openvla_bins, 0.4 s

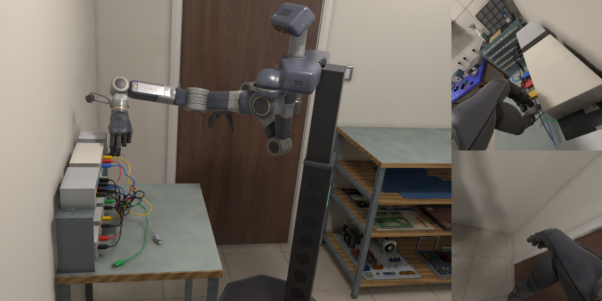R -20 -111 2239, -8 93 36, -95 -18 26, 96, tips 15 -12 123, 21 106 124, 4 106 125, -13 107 122, -28 104 102. L -391 5 1614, -10 94 32, -26 -34 90, 9, tips 15 -35 124, 24 -58 125, 6 -60 125, -10 -43 56, -22 -42 51. Base. Camera 834, 8 -93 -36

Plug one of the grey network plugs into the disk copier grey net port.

128 128 128 128 128 128 255 128 128 128 128 128 128 128 128 128 128 128 128 128 128 128 122 129 127 128 129 128 0 128 128 128 128 128 128 128 128 128 128 128 128 128 128 128 128 128 128
